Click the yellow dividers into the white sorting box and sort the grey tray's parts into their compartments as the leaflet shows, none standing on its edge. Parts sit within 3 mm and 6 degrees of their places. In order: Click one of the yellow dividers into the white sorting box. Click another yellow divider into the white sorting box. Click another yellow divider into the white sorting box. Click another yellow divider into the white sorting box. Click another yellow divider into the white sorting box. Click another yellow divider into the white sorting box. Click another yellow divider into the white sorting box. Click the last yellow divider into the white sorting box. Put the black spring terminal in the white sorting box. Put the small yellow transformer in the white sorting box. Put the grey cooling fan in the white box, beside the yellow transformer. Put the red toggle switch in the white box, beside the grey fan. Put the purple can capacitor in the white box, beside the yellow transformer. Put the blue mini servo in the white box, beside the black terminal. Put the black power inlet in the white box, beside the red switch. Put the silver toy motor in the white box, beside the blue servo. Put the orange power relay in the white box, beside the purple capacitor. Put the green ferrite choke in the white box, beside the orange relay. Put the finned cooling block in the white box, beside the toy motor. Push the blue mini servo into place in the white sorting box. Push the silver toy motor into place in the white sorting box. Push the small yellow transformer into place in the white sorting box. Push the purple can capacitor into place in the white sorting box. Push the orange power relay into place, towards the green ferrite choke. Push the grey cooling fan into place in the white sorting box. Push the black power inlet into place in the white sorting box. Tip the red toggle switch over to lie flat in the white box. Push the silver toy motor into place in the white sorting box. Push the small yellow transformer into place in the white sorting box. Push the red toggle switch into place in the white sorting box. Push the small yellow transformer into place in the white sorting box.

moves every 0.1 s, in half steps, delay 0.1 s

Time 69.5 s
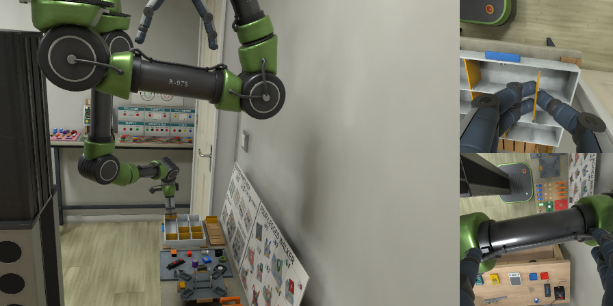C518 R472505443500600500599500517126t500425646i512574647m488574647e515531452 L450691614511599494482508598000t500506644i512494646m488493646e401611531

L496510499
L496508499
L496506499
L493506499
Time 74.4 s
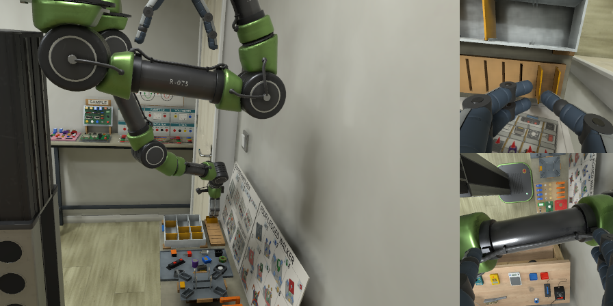C518 R471505443500600500599500517126t500425646i512574647m488574647e515531452 L497694625500600500483500599010t500514645i512487646m488487646e435604561

L496536501
L497534503
L497522500
hold
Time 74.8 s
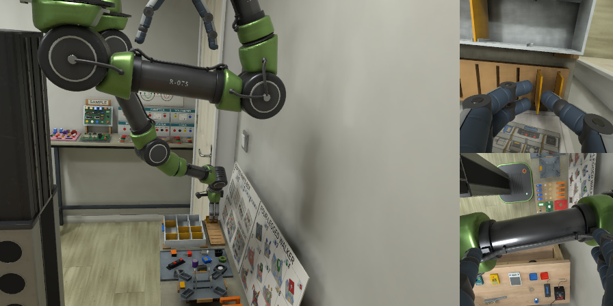C518 R472505443500600500599500517126t500425646i512574647m488574647e515531452 L497701625500600500483501599010t500514645i512487646m488487646e439603563

hold
Lt500497500i500504500m500503500
Lt500496500i500505500m500504500
hold
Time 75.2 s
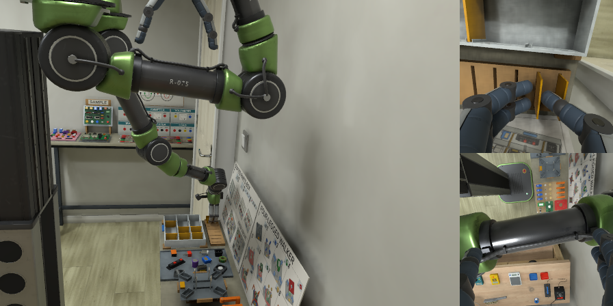C518 R472505443500600500599500517126t500425646i512574647m488574647e515531452 L497701625500600500483500599007t500513645i512488647m488488646e439603563

Lt500496500i500505500m500504500
Lt500496500i500505500m500504500
Lt500496500m500504500
Lt500499500i500501499m500499500
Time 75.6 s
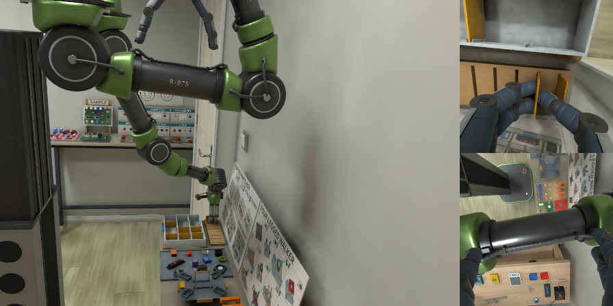C518 R472505443500600500599500517126t500425646i512574647m488574647e515531452 L497701625500600500483500599000t500509645i512493647m488492647e439603563

Lt500491495i500508496m500506497
Lt500482490i500515492m500513493
Lt500477486i500520490m500519491
L497498500t500479487i500520490m500518491
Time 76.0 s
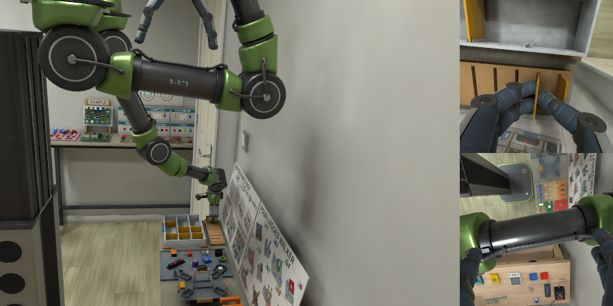C518 R472505443500600500599500517126t500425646i512574647m488574647e515531452 L497701625500600500483500599000t500507644i512493646m488493646e439603563

hold
Lt500480488
hold
hold
L499476499501500501500
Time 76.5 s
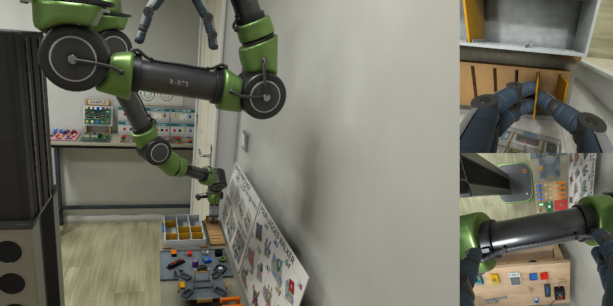C518 R472505443500600500599500517126t500425646i512574647m488574647e515531452 L497701625500600500483500599000t500506644i512493646m488493646e439603563

L496456499
L473440493500500497500
L443442483497500494500
L409460475494500489500
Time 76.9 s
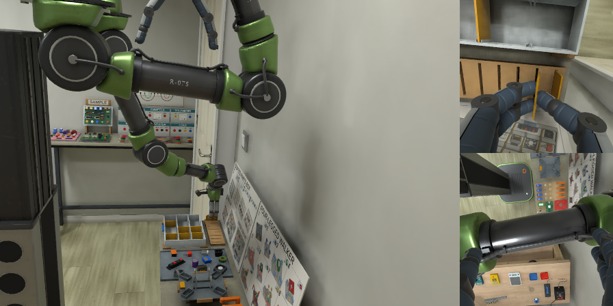C518 R472505443500600500599500517126t500425646i512574647m488574647e515531452 L496695625500600500483500599000t500506644i512494646m488493646e434605560

L387482467493500487500
L377498465493498487500
L382502465493498487500
L404502472494500489500
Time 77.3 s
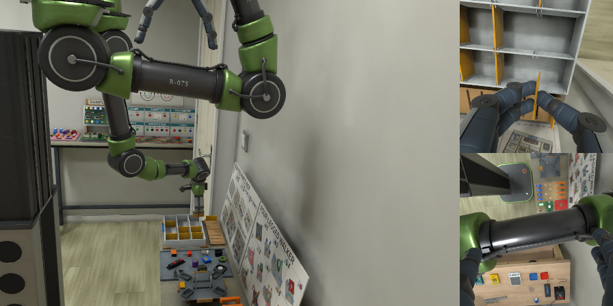C518 R471505443500600500599500517126t500425646i512574647m488574647e515531452 L475691619509600496482506598000t500506644i512494646m488493646e411611545

L429500481497500492500
L460500489499500496500
hold
hold
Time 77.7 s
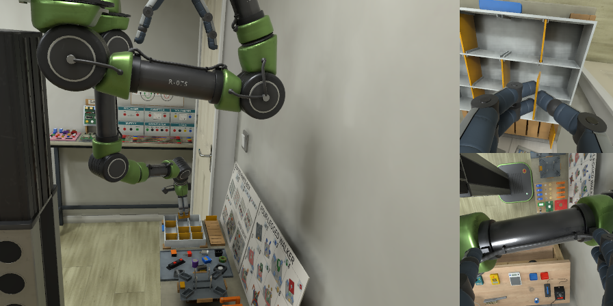C518 R472505443500600500599500517126t500425646i512574647m488574647e515531452 L464691616514599494483509598000t500506644i512494646m488493646e405612538

hold
hold
hold
L496502499499500501500
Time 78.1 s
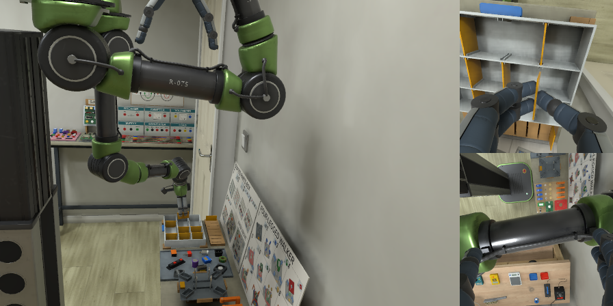C518 R472505443500600500599500517126t500425646i512574647m488574647e515531452 L464691616513599493483509598000t500506644i512494646m488493646e405612538

L494508500497500503500
L496510501
L499510501
L497508500
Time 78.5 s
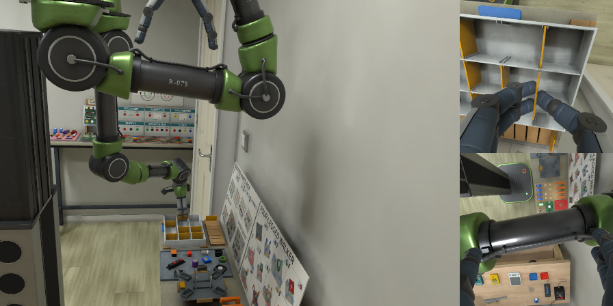C518 R472505443500600500599500517126t500425646i512574647m488574647e515531452 L463693616512599492483510598000t500506644i512494646m488493646e406612539

L494506497
L494504497499500501500
L496504499497500506500
L500508500499500510500
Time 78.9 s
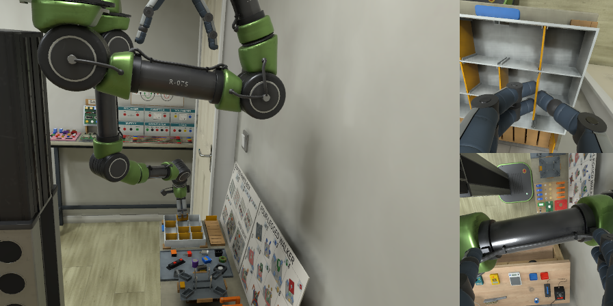C518 R472505443500600500599500517126t500425646i512574647m488574647e515531452 L463694616511599491482510598000t500506644i512494646m488493646e407612540

L501512499499500513500t500481489i500520489
L503514500497500514500
L503512500497500514500
L503510500499500510500
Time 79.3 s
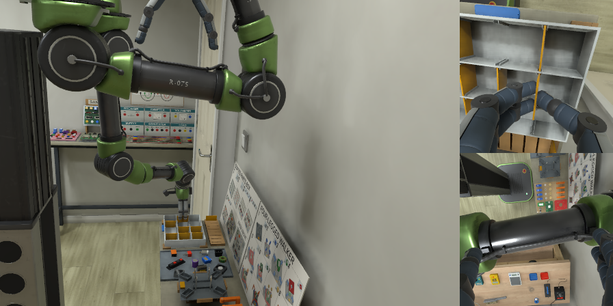C518 R472505443500600500599500517126t500425646i512574647m488574647e515531452 L464696616503599490482510598000t500506644i512494646m488493646e410611544

L501506499500500506500
hold
hold
hold
L497508500
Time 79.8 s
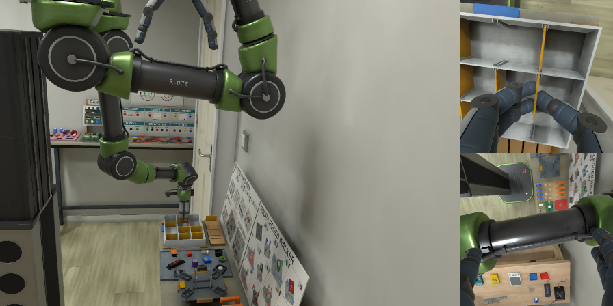C518 R472505443500600500599500517126t500425646i512574647m488574647e515531452 L464697616500599490481510598000t500506644i512494646m488493646e411611545

L497518500
L499524499
L499524499
L499522499
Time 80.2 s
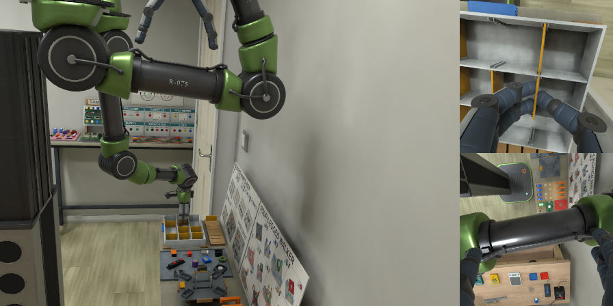C518 R472505443500600500599500517126t500425646i512574647m488574647e515531452 L464700616500599490481510598000t500507644i512494646m488493646e412611546

L497518500
L497516500
L497518500
hold
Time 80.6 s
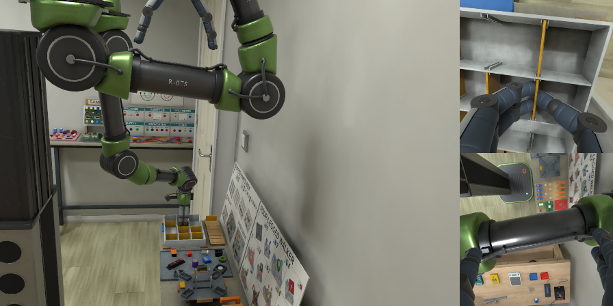C518 R471505442500600500599500517126t500425646i512574647m488574647e515531452 L464702616500600490481510598000t500506643i512494646m488493645e413611547

L497514500t500485492i500514494m500513494
L497508500t500495497i500505498m500505498
L499502499t500501500i500499500m500499500
L499498499t500502500i500498500m500498500
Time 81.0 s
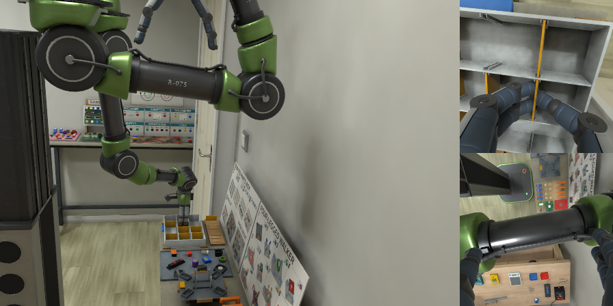C518 R472506442500600500599500517126t500425646i512574647m488574647e515531452 L464702616500600490481510598000t500506643i512493646m488492646e413611547

L497492497t500503501i500498500m500497500
L499476499t500503500i500498500
L504458501
L531456514503500500500t500501500i500497500m500499500
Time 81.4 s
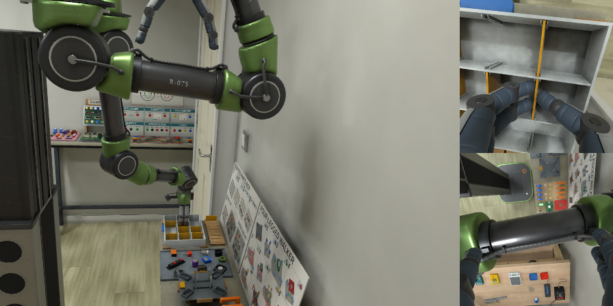C518 R472505443500600500599500517126t500425646i512574647m488574647e515531452 L464700617500599490481510598003t500510643i512490646m488489646e412611545

L565466528506500500500t500502501m500499500
L594480542508502500500t500503502m500498501
L605492547510502501500t500503502
L606496549510502501500t500503501i500499500
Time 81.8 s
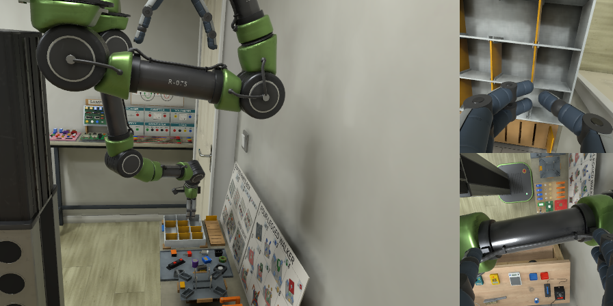C518 R471505443500600500599500517126t500425646i512574647m488574647e515531452 L474695621500600493482507598006t500512644i512488646m488488646e418610551

L599496545508502500500
L578494535507502499500m500499500
L555494524507502499500
L530494513504500499500
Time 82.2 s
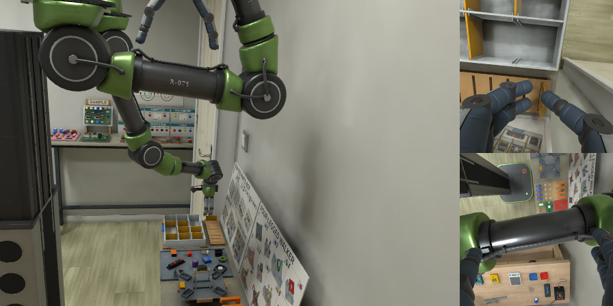C518 R472505443500600500599500517126t500425646i512574647m488574647e515531452 L493694630499600499483501599010t500514645i512487646m488487647e435604563

hold
hold
hold
hold
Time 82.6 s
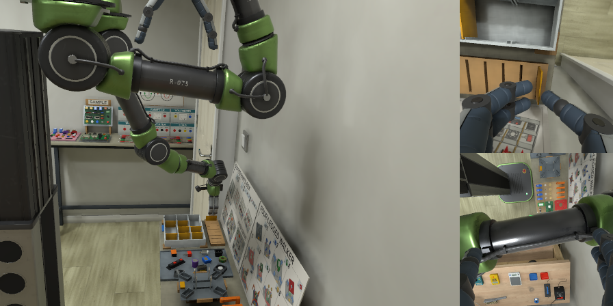C518 R472505443500600500599500517126t500425646i512574647m488574647e515531452 L496694631500600500483500599010t500514645i512487646m488487647e437603564

L500512500
L499526501
L499536501
L497536500
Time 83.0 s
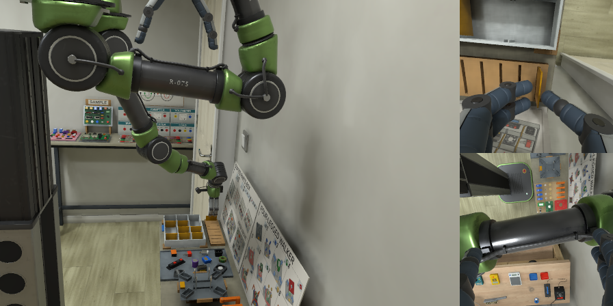C518 R472505443500600500599500517126t500425646i512574647m488574647e515531452 L496698632500600500483500599011t500515645i512487646m488487647e440601566

L497522500
hold
hold
Lt500496500i500504500m500504500
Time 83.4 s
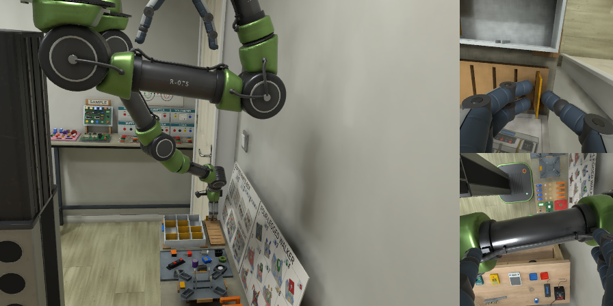C518 R472505443500600500599500517126t500425646i512574647m488574647e515531452 L496701632500600500483500599011t500515645i512487646m488487647e441600568

Lm500505500
Lt500496500i500504500m500505500
Lt500496500i500505500m500505500
Lt500496500m500505500
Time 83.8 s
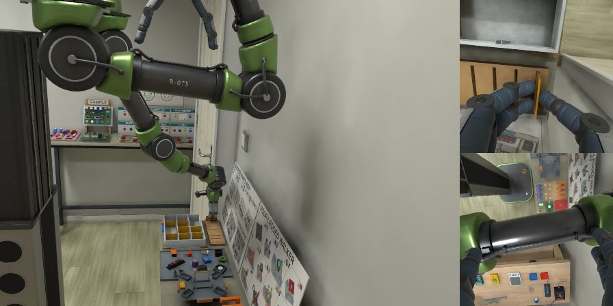C518 R472505443500600500599500517126t500425646i512574647m488574647e515531452 L496701632500600500483500599002t500511645i512491646m488491647e441600568

Lt500495500i500505500
Lt500496498i500503498m500504498
Lt500487492i500510494m500511494
Lt500479487i500516491m500517490
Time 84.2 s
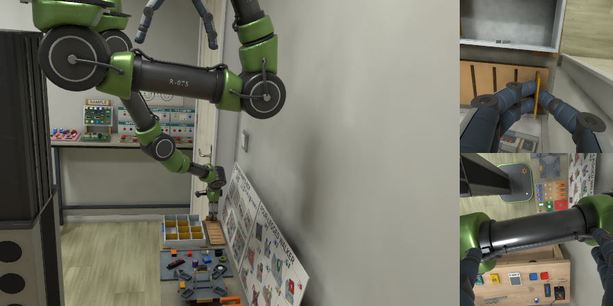C518 R472505443500600500599500517126t500425646i512574647m488574647e515531452 L496701632500600500483500599000t500508645i512493646m488493647e441600568

L499498499t500478486i500517491m500518490
Lt500479488
hold
Lm500518491
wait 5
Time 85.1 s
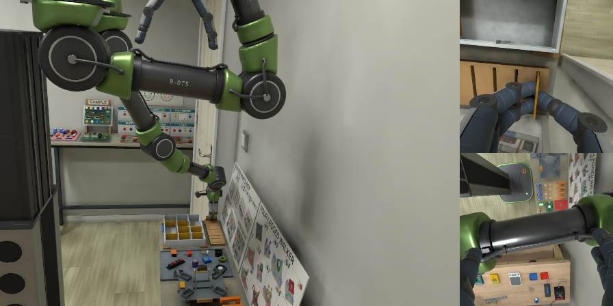C518 R472505443500600500599500517126t500425646i512574647m488574647e515531452 L496701632500600500483500599000t500507644i512494645m488494646e442600568

L499496499
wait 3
L497482500
L496464499
L489444494500500497500
L477438486499500496500
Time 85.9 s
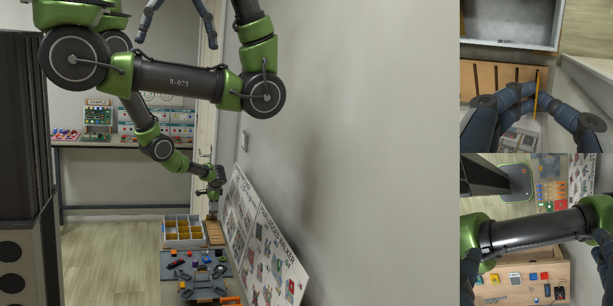C518 R472505443500600500599500517126t500425646i512574647m488574647e515531452 L496697632500600500483500599000t500507644i512494646m488494646e438602565

L453454468494500492500
L430478451491500489500
L419496445491500486500
L425502448491498486500
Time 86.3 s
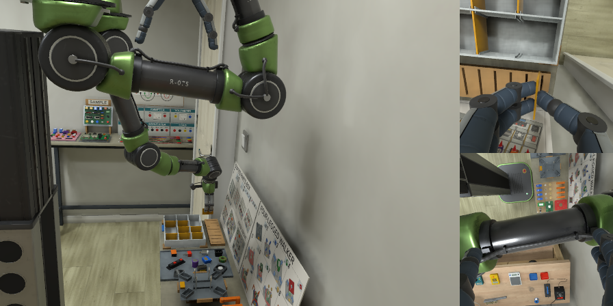C518 R472505443500600500599500517126t500425646i512574647m488574647e515531452 L487691626506600497483504598000t500507644i512494646m488494646e423609554

L439502459491498489500
L457502469494500492500
L474502483
L489502492499500499500t500480489i500517491m500519490
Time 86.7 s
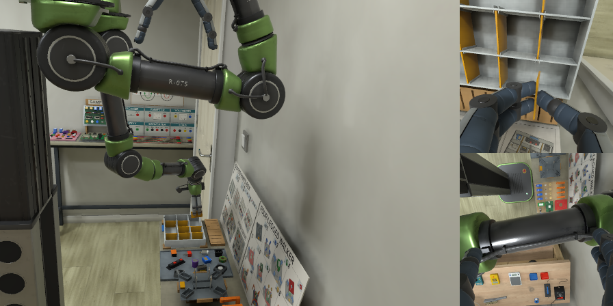C518 R471505443500600500599500517126t500425646i512574647m488574647e515531452 L477691619513599492483510598000t500507644i512494646m488494646e414611547

hold
hold
hold
hold
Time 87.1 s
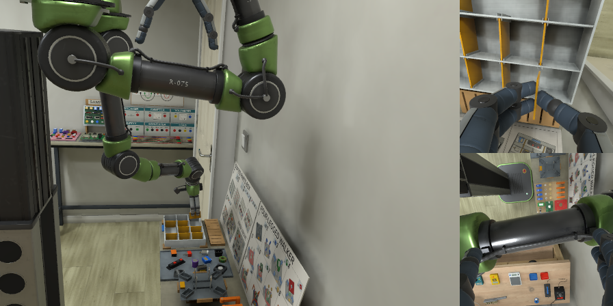C518 R472505443500600500599500517126t500425646i512574647m488574647e515531452 L477691619513599492483510598000t500507644i512494645m488494646e414611547

L496502496501502499500
L496504496504502499500
L494508497
L496508499
L494506497
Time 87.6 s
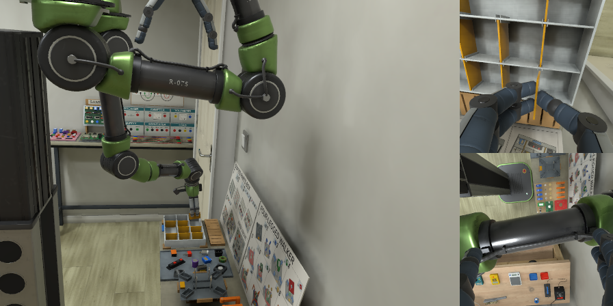C518 R472505443500600500599500517126t500425646i512574647m488574647e515531452 L476692618513599494484509598000t500507644i512494645m488494646e413611546

L494504497
L496504499500502503500
L497508500499500507500
L500512500497500511500
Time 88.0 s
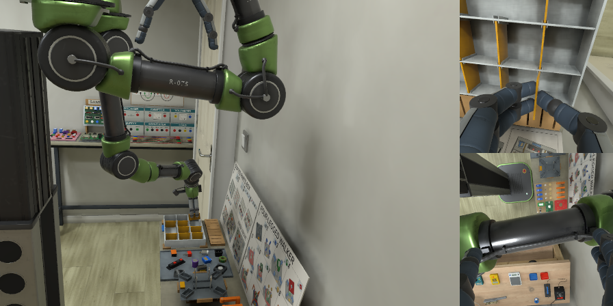C518 R472505443500600500599500517126t500425646i512574647m488574647e515531452 L476693618513599494484508598000t500507644i512494645m488494646e414611547

L501514499497500514500
L503512500497500514500
L501512499499500513500
L501508499
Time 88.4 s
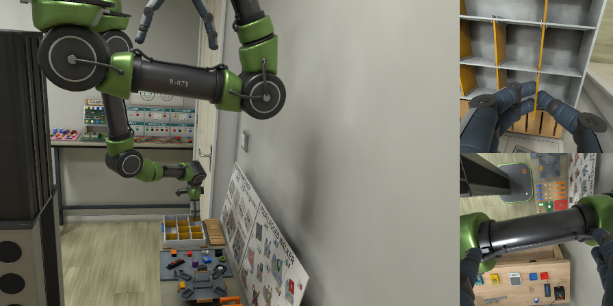C518 R472505443500600500599500517126t500425646i512574647m488574647e515531452 L477696619505600492483509598000t500507644i512494645m488494646e418610550

L499504499499500504500
hold
hold
L499508499
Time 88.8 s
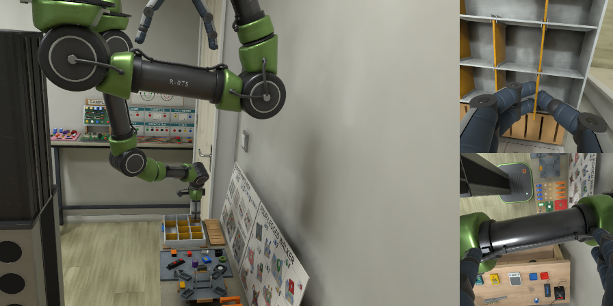C518 R472505443500600500599500517126t500425646i512574647m488574647e515531452 L477697619502600491483509598000t500507644i512494645m488494646e419610551

L499518499
L499526499
L499526499
L499522499
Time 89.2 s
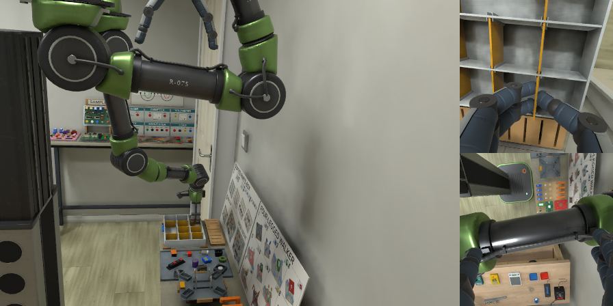C518 R472505443500600500599500517126t500425646i512574647m488574647e515531452 L477700619502600491483509598000t500507644i512494645m488494646e420610552

L497518500
L496514499t500481490
L496514499
L496514499
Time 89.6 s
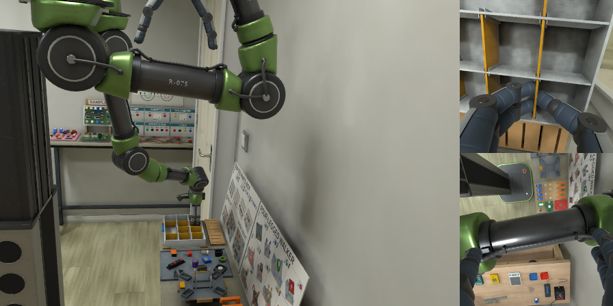C518 R471505442500600500599500517126t500425646i512574647m488574647e515531452 L477702619502600491483509598000t500506644i512494645m488494646e421609553

L496512499t500486493i500513494m500515493
L496506499t500495498i500505498m500505498
L496500499t500501500i500499500m500499500
L496496499t500502500i500498500m500498500
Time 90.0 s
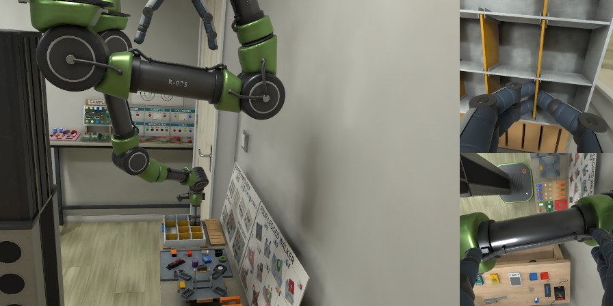C518 R472506443500600500599500517126t500425646i512574647m488574647e515531452 L477702619502600491483509598000t500507644i512493645m488493646e421609553

L497492497t500503500i500497500m500497500
L497476497
L497458492t500503500i500498500m500498500
L493452462501492501500i500498500m500497500
